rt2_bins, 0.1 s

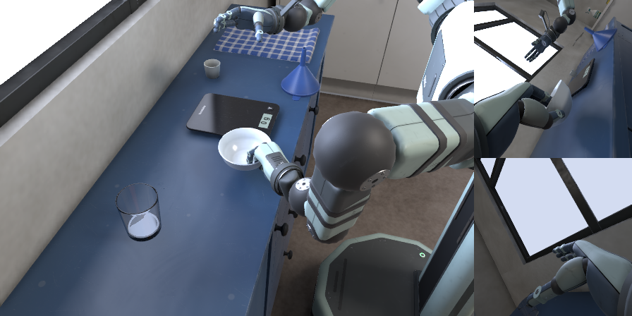R 541 -39 1066, 1 100 -2, 96 0 29, 81, tips 13 -10 103, 18 89 104, 3 90 105, -11 90 102. L 437 153 858, 48 -41 -78, -48 62 -62, 0, tips 15 -33 103, 18 -44 105, 6 -41 103, -10 -42 102. Camera 292 802 1482, 22 -71 -68, -96 -29 -1

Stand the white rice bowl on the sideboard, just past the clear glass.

0 128 128 128 128 128 128 0 128 128 128 128 128 128 128 128 128 128 128 128 127 136 128 128 127 134 255 128 128 128 128 128 128 128 128 128 128 128 128
